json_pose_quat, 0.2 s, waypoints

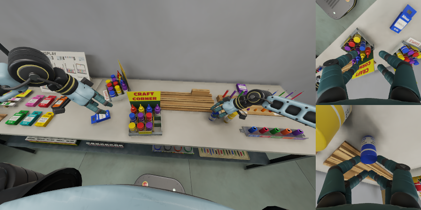R 543 -270 79, 27 40 -88, -83 56 0, 30, tips 19 -22 130, 19 24 131, -19 6 126, -19 -7 126. L 364 280 256, 29 -21 -93, 53 84 -2, 45, tips 18 31 131, 19 -31 131, -19 -31 131, -19 31 131. Base. Camera 127 12 595, 62 9 -78, 15 -99 0
{"right": {"position": [0.543, -0.270, 0.079], "rotation": [0.220, -0.453, 0.856, 0.119], "gripper": 0.030, "thumb": [0.019, -0.022, 0.130], "index": [0.019, 0.024, 0.131], "middle": [-0.019, 0.006, 0.126], "ring": [-0.019, -0.007, 0.126]}, "left": {"position": [0.364, 0.280, 0.256], "rotation": [0.172, 0.272, 0.945, -0.060], "gripper": 0.045, "thumb": [0.018, 0.031, 0.131], "index": [0.019, -0.031, 0.131], "middle": [-0.019, -0.031, 0.131], "ring": [-0.019, 0.031, 0.131]}, "base": [0.000, 0.000, 0.000]}

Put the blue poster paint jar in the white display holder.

{"right": {"position": [0.543, -0.270, 0.090], "rotation": [0.220, -0.453, 0.855, 0.118], "gripper": 0.016, "thumb": [0.019, -0.009, 0.126], "index": [0.019, 0.004, 0.124], "middle": [-0.019, 0.005, 0.125], "ring": [-0.019, -0.005, 0.125]}, "left": {"rotation": [0.172, 0.272, 0.945, -0.061], "ring": [-0.019, 0.030, 0.131]}}
